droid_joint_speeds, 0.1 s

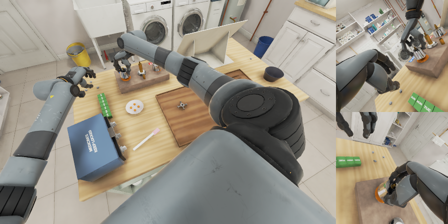R joints 53 37 -36 52 71 -54 -16, 758 -262 106, -2 9 -100, 89 45 3, 43, tips 17 17 124, 26 77 125, 6 77 124, -14 43 56. L joints 51 14 -42 65 48 -29 -5, 744 -79 148, 33 -33 -89, -62 63 -47, 32, tips 17 -23 124, 26 -71 125, 6 -71 124, -15 -71 121. Torso joints 772. Base. Head -40 57. Camera 104 -45 634, 42 -36 -83, -65 -76 0

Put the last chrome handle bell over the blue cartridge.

[0.03, -0.04, 0.01, -0.11, 0.05, -0.01, -0.07, 0.70, 0.000, 0.000, 0.000, 0.000, 0.000, 0.000, 0.000, 0.000, 0.000, 0.000, 0.000, 0.000, 0.00, 0.00, 0.00, 0.00, -0.01, 0.00, 0.01, 0.67, 0.000, 0.000, 0.000, 0.000, 0.000, 0.000, 0.000, 0.000, 0.000, 0.000, 0.000, 0.000, 0.000, 0.000, 0.000, 0.00, 0.00, 0.00]
